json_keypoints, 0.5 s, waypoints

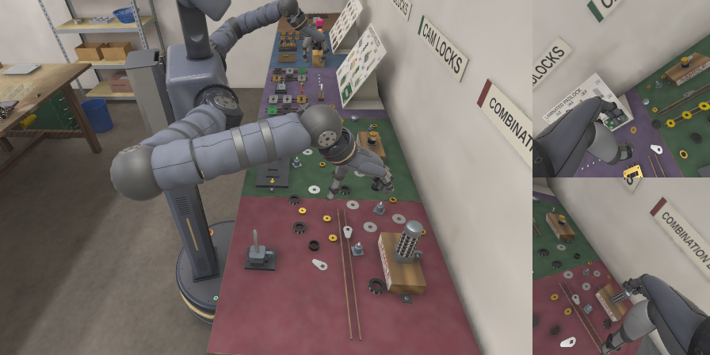R 330 -500 274, 0 0 -100, 99 10 0, 96, tips 15 -12 123, 21 106 124, 4 106 125, -13 107 122, -28 104 102. L 503 266 264, 0 1 -100, -97 24 0, 41, tips 15 -18 124, 24 -74 125, 6 -74 125, -10 -40 66, -22 -39 60. Camera 55 -947 753, 13 74 -66, 97 -22 -5
{"right": {"points": [329.7, -500.1, 393.7, 272.4, -506.1, 273.5, 387.8, -494.1, 273.9], "thumb": [15.0, -12.1, 123.1], "index": [21.1, 105.7, 124.2], "middle": [4.0, 106.3, 125.3], "ring": [-12.5, 106.7, 121.6], "little": [-28.2, 104.4, 102.2]}, "left": {"points": [502.8, 264.9, 384.0, 473.5, 272.9, 264.0, 532.4, 258.3, 264.0], "thumb": [15.1, -18.1, 124.5], "index": [23.8, -73.5, 125.4], "middle": [5.8, -74.1, 125.4], "ring": [-10.0, -39.8, 66.0], "little": [-21.5, -38.9, 60.1]}}

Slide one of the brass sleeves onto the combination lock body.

{"right": {"points": [329.8, -500.1, 393.6, 272.5, -506.1, 273.4, 387.9, -494.1, 273.8], "thumb": [14.9, -12.0, 123.1], "ring": [-12.6, 106.7, 121.6]}, "left": {"points": [447.4, 229.5, 202.0, 424.4, 246.4, 82.0, 470.0, 212.3, 82.0], "thumb": [15.4, -20.6, 124.5], "index": [23.5, -73.0, 125.7], "middle": [5.8, -72.0, 125.3], "ring": [-10.0, -40.4, 66.2], "little": [-20.6, -38.9, 59.9]}}
